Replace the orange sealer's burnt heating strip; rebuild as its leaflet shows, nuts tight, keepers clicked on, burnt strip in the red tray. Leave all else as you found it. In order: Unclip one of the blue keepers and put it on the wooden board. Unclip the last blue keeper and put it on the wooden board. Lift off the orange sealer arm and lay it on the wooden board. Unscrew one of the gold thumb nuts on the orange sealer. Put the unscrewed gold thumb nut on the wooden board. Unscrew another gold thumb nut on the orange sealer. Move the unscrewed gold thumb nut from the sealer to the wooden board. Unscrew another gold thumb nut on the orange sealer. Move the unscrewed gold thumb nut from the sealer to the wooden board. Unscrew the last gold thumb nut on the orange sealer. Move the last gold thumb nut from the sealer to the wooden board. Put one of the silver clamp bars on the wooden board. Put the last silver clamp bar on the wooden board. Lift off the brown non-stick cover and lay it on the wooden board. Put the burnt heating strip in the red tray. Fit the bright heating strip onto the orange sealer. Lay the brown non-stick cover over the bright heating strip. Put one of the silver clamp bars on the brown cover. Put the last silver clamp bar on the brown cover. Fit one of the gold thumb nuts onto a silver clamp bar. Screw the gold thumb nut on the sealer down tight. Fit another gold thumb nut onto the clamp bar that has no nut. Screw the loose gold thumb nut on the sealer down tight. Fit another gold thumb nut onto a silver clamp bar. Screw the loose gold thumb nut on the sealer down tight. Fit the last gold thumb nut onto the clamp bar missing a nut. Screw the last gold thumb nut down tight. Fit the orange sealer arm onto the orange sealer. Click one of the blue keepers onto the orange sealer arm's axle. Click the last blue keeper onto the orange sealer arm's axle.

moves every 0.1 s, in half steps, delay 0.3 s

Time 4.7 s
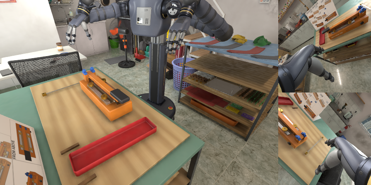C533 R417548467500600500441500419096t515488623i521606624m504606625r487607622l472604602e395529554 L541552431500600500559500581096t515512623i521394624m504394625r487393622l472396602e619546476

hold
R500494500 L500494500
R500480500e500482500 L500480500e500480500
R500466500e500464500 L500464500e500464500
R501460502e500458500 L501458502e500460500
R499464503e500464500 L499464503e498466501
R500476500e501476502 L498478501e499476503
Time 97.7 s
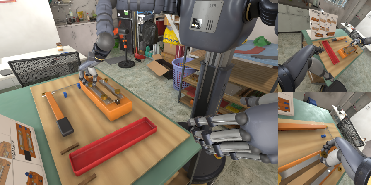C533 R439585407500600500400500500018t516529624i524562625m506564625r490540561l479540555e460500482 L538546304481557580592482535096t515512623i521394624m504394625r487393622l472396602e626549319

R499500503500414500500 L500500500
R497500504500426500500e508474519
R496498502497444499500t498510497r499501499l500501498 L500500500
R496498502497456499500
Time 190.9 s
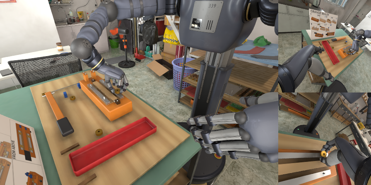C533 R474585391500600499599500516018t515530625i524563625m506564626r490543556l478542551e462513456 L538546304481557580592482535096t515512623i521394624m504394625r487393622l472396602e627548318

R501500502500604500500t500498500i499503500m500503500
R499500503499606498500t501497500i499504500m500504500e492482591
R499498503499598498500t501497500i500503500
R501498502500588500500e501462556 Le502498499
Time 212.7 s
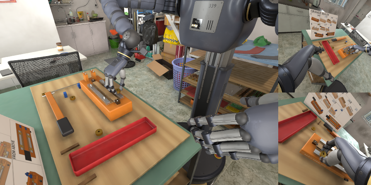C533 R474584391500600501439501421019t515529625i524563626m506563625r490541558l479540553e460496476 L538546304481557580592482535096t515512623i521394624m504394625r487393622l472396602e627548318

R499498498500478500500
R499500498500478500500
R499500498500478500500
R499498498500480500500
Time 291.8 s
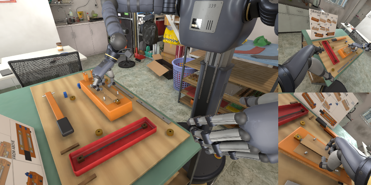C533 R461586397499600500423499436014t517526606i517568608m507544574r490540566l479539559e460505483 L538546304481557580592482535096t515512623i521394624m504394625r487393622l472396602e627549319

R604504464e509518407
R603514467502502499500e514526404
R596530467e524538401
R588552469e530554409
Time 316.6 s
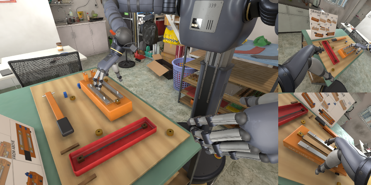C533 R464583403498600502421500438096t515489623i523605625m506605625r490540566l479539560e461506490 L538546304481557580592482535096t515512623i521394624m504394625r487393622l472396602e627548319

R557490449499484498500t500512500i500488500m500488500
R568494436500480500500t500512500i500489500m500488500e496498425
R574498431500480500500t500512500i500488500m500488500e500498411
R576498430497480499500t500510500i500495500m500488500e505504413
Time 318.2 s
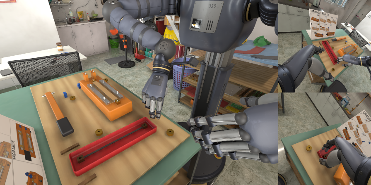C533 R519590352500600501464501407031t515523624i524570626m507570625r490540566l479539560e475515428 L538546304481557580592482535096t515512623i521394624m504394625r487393622l472396602e627548318

R508506493500498500500
R502502499500498500500
hold
hold
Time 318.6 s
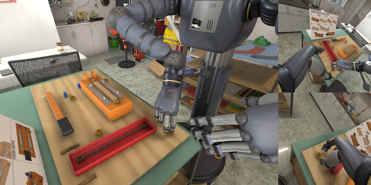C533 R526595346500600500470500405032t515523624i524570626m507571625r490540566l479539560e480519423 L538546304481557580592482535096t515512623i521394624m504394625r487393622l472396602e627548318

hold
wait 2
R498504501
R498508501
R501516502
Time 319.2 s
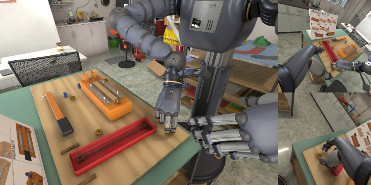C533 R526595346500600500471500404032t515523624i524570626m507571625r490540566l479539560e480519424 L538546304481557580592482535096t515512623i521394624m504394625r487393622l472396602e627548318

R501522502
R501524502
R501524502
R500518500
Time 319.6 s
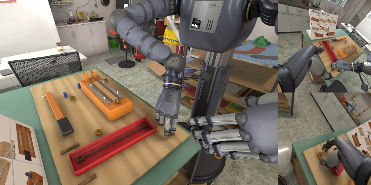C533 R526599346500600500471500404032t515523624i524570626m507571625r490540566l479539560e480521424 L538546304481557580592482535096t515512623i521394624m504394625r487393622l472396602e627548318

R500510500
hold
hold
hold
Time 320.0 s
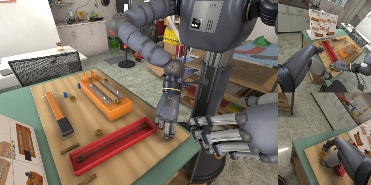C533 R526603346500600500471500404032t515523624i524570626m507571625r490540566l479539560e481524424 L538546304481557580592482535096t515512623i521394624m504394625r487393622l472396602e627548318

Rt500505500i500494499m500495500
hold
Rt500505500i500494500m500495500
Rt500504500i500496500m500495500
Rt500499500i500501500m500495500
Rt500501500i500499500m499500500
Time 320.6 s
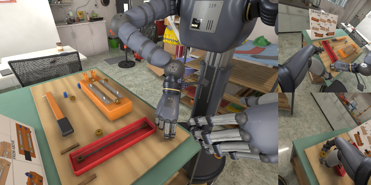C533 R526603346500600500471500404023t515527624i524565625m507566625r490540566l479539560e481524424 L538546304481557580592482535096t515512623i521394624m504394625r487393622l472396602e627548318

Rt501507498i499496499m500499499r500500499l500500499
Rt501513497i499494499m500497498r500500497l501500497
Rt501510498
R500496500t501510498r500500497l501501497e499492498
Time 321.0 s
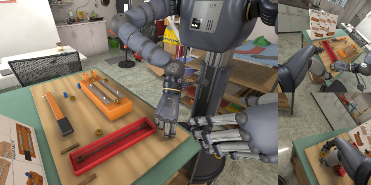C533 R526603346500600500471500404022t515527625i524564625m506564625r490540566l479539560e481524424 L538546304481557580592482535096t515512623i521394624m504394625r487393622l472396602e627548318

R500490500i499494498m500496498r500500497l501500497e500486496
R500484500r500500497l500500498
R500478500r500500497l500500498
R498474501t501511497r500500497l500500498
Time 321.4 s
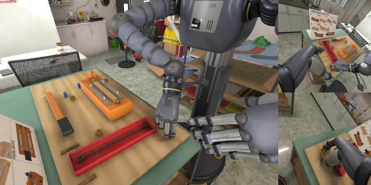C533 R526602346500600500471500404020t515529624i524564626m507564625r490540563l479540556e481523423 L538546304481557580592482535096t515512623i521394624m504394625r487393622l472396602e627548318

R500476500l500501498
R500484500r500501498l500501498
R498492501
R498496501
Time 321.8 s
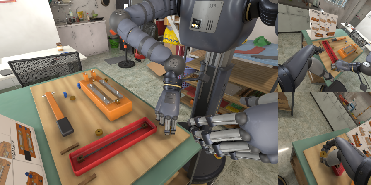C533 R526598346500600500471500404019t515529624i523563625m507564625r490540559l479540553e480520424 L538546304481557580592482535096t515512623i521394624m504394625r487393622l472396602e627548318

Rr500501499l500501499
hold
hold
Rr499501499
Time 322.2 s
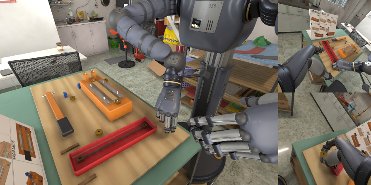C533 R526596346500600500471500404019t515529624i523563625m507564625r490541557l478541551e479519424 L538546304481557580592482535096t515512623i521394624m504394625r487393622l472396602e627548318

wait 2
R497496504500496500500
R490488510500488500500
R475472520500472500500
R461458533500454500500e454434554
R452450542500440500500
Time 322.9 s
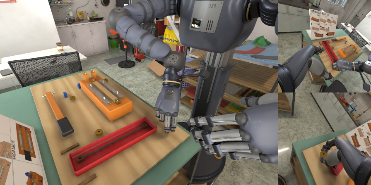C533 R525595347500600500475500403019t515529624i523563625m507564625r490542556l478542551e478518425 L538546304481557580592482535096t515512623i521394624m504394625r487393622l472396602e627548318

R451446547502434499500t501511497i499494498m499495499r500501500e470396557
R456454540502440499500t501513496i499493498m499494498e490388540
R463470529499456498500e504412520
R467482523499466498500e495462528
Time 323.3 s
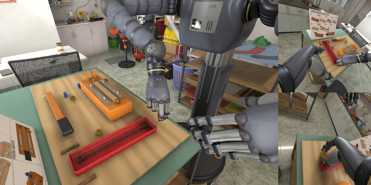C533 R516585356500600501517501401019t515529624i523563625m506564625r490542556l478542551e469501438 L538546304481557580592482535096t515512623i521394624m504394625r487393622l472396602e627548318

R467484523500468500500e476516545
R469486526500466500500e464556560
R463490533500458500500e466584564
R456496540500446500500e474602562 Le497504499
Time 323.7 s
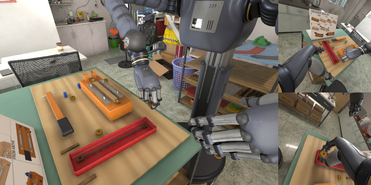C533 R508580361500600500545500411019t515530624i524563625m506564625r490543556l478542551e467492445 L539546304481557580592482535096t515512623i521394624m504394625r487393622l472396602e627548318

R450500543500438500500e486598546
R441500550500430500500e496568530
R434502558500418500500
R429500561501412502500
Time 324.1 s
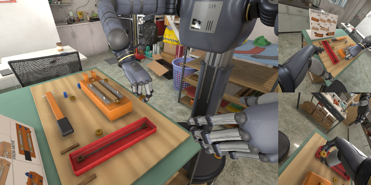C533 R499578370500600500575500434019t515530624i524563625m506564625r490543556l478542551e462511458 L538546304481557580592482535096t515512623i521394624m504394625r487393622l472396602e627549318

R429502561501412502500
R435510553503420501500e507500471
R445518546503432501500e507496471
R461516533501452502500
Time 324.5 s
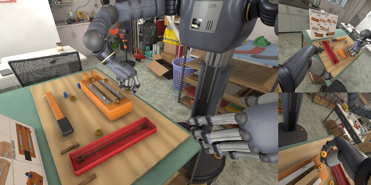C533 R483578383500600499600500492019t515530624i524563625m506564625r490543556l478542551e462518459 L538546304481557580592482535096t515512623i521394624m504394625r487393622l472396602e627549318

R480512518502474504500
R490506507502488504500
hold
R499500498
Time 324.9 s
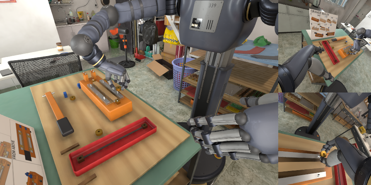C533 R475582391501600499596499528019t515530624i524563625m506564625r490543556l478542551e463518455 L538546304481557580592482535096t515512623i521394624m504394625r487393622l472396602e627548319

hold
hold
hold
hold
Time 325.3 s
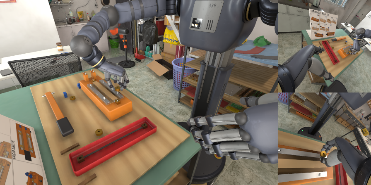C533 R474582391500600500595500530019t515530624i524563625m506564625r490543556l478542551e463518455 L538546304481557580592482535096t515512623i521394624m504394625r487393622l472396602e627548319

R500500500
R498502501
R498506501
R500510500
R500510500
R500510500
R500508500
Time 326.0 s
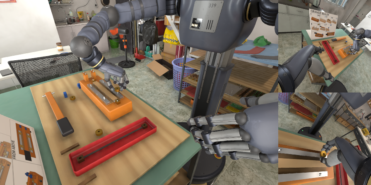C533 R474583391500600500595500530019t515530624i524563625m506564625r490543556l478542551e463518454 L538546304481557580592482535096t515512623i521394624m504394625r487393622l472396602e627548319

R500506500
hold
hold
hold
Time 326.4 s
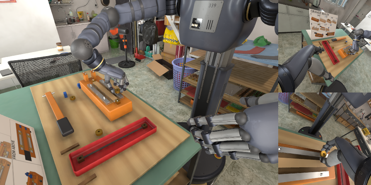C533 R474585391500600500595500530019t515530624i524563625m506564625r490543556l478542551e464519454 L538546304481557580592482535096t515512623i521394624m504394625r487393622l472396602e627548319

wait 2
R500502500500516500500
R500502500500536500500
R500502500500564500500e487498557
R500502500500592500500
R500502500500604500500
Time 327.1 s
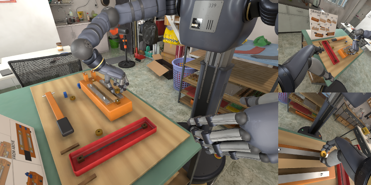C533 R474585391500600500598500522019t515529624i524563625m506564625r490543556l478542551e463520457 L538546304481557580592482535096t515512623i521394624m504394625r487393622l472396602e627548319

R500502500498606501500e492490595
R498502501498604501500
R497502499497600499500e500466571
R497502499497584499500
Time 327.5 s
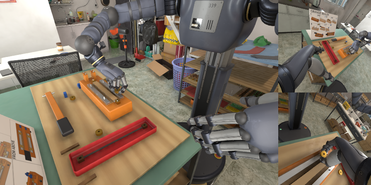C533 R474585391499600501590501455019t515529624i524563625m506564625r490543556l478542551e460518476 L538546304481557580592482535096t515512623i521394624m504394625r487393622l472396602e627549319

R497502499500566500500
R497502499500558500500t500513497i499493498e500470513
R497502499498556501500e499464507
R498502501500554500500
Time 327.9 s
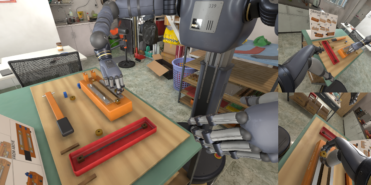C533 R474585391499600500541501409019t515529624i524563625m506564625r490543556l478542551e460512487 L538546304481557580592482535096t515512623i521394624m504394625r487393622l472396602e627549319

R498502501500554500500
R497504499500556500500
R498504501500562500500
R496502502500576500500
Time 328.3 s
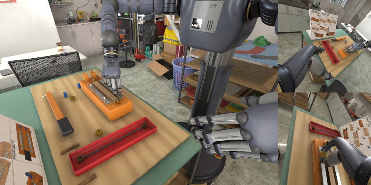C533 R474585391500600501501501400018t514530624i524562625m506564625r490543556l478542551e461508488 L539546304481557580592482535096t515512623i521394624m504394625r487393622l472396602e627549319

R496502500500588500500e498532462
R496504500501598502500t503513496m500494498
R496502500501604502500
R496502502501606502500e507536408
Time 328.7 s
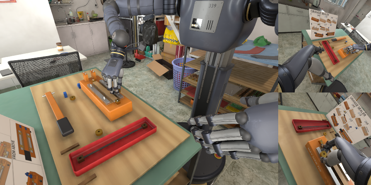C533 R474585391501600500451500413018t513530624i524562625m506564625r490543556l478542551e460515485 L538546304481557580592482535096t515512623i521394624m504394625r487393622l472396602e627549319

R498502501503606501500
R498502501503606501500e518526404
R499502503502606499500e519496405
R499502503502604499500e518466411
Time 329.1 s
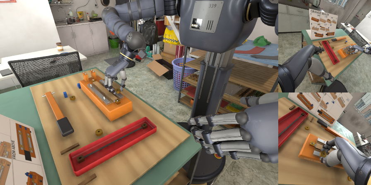C533 R474585390500600499404500473019t514529624i524562625m506563625r490543556l478542551e462523466 L538546304481557580592482535096t515512623i521394624m504394625r487393622l472396602e627549319

R499502503504604500500e519450417
R499502503503602501500e520464432
R500500500502596499500
R499500503501562497500t504514496e510528485
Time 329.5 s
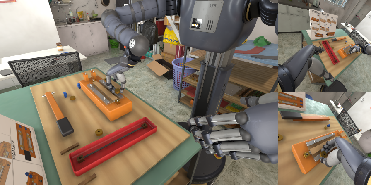C533 R474585390500600499414500550018t514529624i524562625m506563625r490543556l478542551e466518447 L538546304481557580592482535096t515512623i521394624m504394625r487393622l472396602e627549319

R499502503501524497500
hold
hold
R501502502500496500500t504512497i499495499m500496499
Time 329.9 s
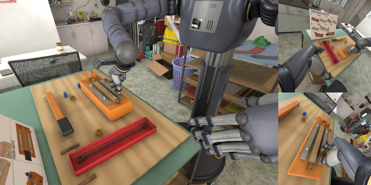C533 R474585390500600500454500589018t513529624i524561625m506564625r490543556l478542551e468520442 L538546304481557580592482535096t515512623i521394624m504394625r487393622l472396602e627549318

R501502502500486500500t501505499i499498499m500498499e498488501
R501502502500450500500t499499500i500500499m500501500
R498502501500414500500t499498500i500501500m500502500e486466521
R498500501500400500500t499497500i500503500m500504500
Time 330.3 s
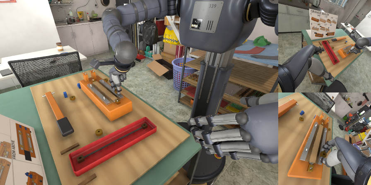C533 R474585391499600500453500588019t514529624i524562625m506564625r490543556l478542551e468519442 L538546304481557580592482535096t515512623i521394624m504394625r487393622l472396602e627548319

R501498502500398500500m500503500
R501500502500396500500e478462560
R500500500500396500500i500503500r500499502l500499504
R500498500500398500500t501500500m500501500r500497504l500499503e481462578
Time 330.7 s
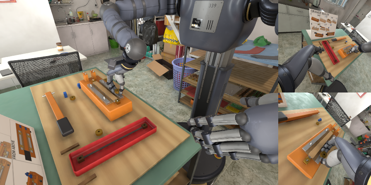C533 R474585391499600500410500543025t514525624i524565625m506567625r490543556l478542551e464512450 L538546304481557580592482535096t515512623i521394624m504394625r487393622l472396602e627548319

R500498500500398500500r500498506
R501500502500398500500l501498503
R499500503499396498500e498476585
R498500501499396498500r500500502l500500502
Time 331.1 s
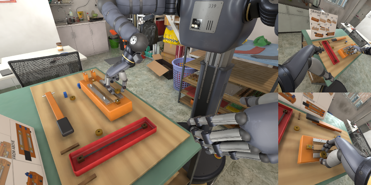C533 R474585391500600500406500465028t514525624i524568625m506568625r490540559l478541554e460504466 L538546304481557580592482535096t515512623i521394624m504394625r487393622l472396602e627548319

R499498498499404498500r500500502l500500502e506456540
R496496497499434498500r500500502
R496496497499464498500r500500502l501500502
R497500499499478498500l501500502
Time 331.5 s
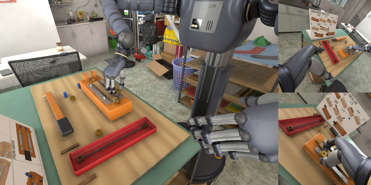C533 R475586391499600501459501409028t515525624i524568625m506568625r490540563l478539557e460497480 L538546304481557580592482535096t515512623i521394624m504394625r487393622l472396602e627549318

R497500499500480500500
R499498498500480500500
R500500500499482498500
R500500500500482500500
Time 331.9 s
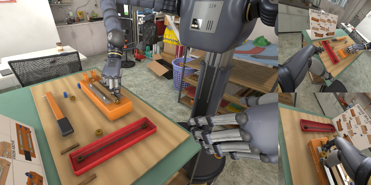C533 R474585391500600500488500401028t515525624i524568625m506568625r490540566l479539559e461491478 L538546304481557580592482535096t515512623i521394624m504394625r487393622l472396602e627549318

R500498500500480500500e510468472
R500500500500480500500e505484484
R498500501500480500500e498504501
R498500501500476500500
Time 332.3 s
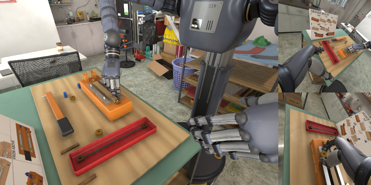C533 R474585391500600500503500400028t515525624i524568625m506568625r490540566l479539560e463484473 L538546304481557580592482535096t515512623i521394624m504394625r487393622l472396602e627549319

R500500500500468500500
R501500502500464500500e485586544
R499500503500464500500e491574534
R500500500500464500500e495564521
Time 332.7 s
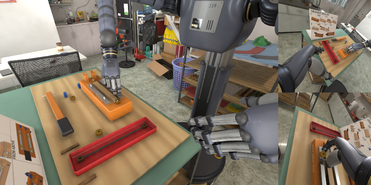C533 R474585390500600500520500402028t515525624i524568625m506568625r490540566l479539560e461491478 L538546304481557580592482535096t515512623i521394624m504394625r487393622l472396602e627549319

R500500500500462500500
R500500500500440500500e500568491 Le500500500
R500500500500416500500
R500502500500402500500
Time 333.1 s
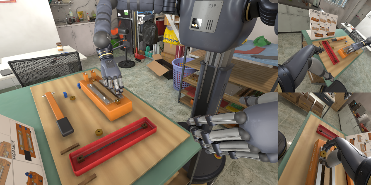C533 R474585391500600500546501411028t515525624i524568625m506568625r490540566l479539560e460505483 L538546304481557580592482535096t515512623i521394624m504394625r487393622l472396602e627549319

R501500497500396500500
R501500497500396500500e509510404
R502498499500398500500
R502498499501420502500
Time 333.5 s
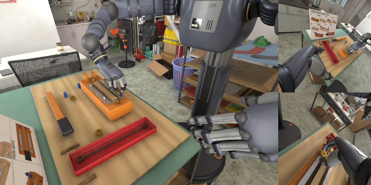C533 R474585391500600500590500457028t515525624i524568625m506568625r490540566l479539560e460516470 L538546304481557580592482535096t515512623i521394624m504394625r487393622l472396602e627548319

R502498499502448504500
R500498500502472504500
hold
R500500500502498499500
